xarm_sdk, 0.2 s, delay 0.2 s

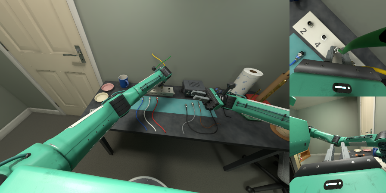R 529 -193 254, -17 95 28, 99 15 6, 22. L 821 9 61, 41 28 -86, 58 -82 1, 25. Camera 137 8 597, 71 9 -70, 12 -99 0
right.set_servo_cartesian([528.7, -193.1, 254.1, 13.2, -73.5, -93.8])
right.set_gripper_position(172)
left.set_servo_cartesian([820.8, 9.2, 61.5, 179.5, -30.1, 35.3])
left.set_gripper_position(194)

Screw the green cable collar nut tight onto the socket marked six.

right.set_servo_cartesian([528.8, -193.4, 254.0, 13.2, -73.5, -93.8])
left.set_servo_cartesian([820.8, 8.5, 61.2, 179.7, -30.1, 28.9])
left.set_gripper_position(117)
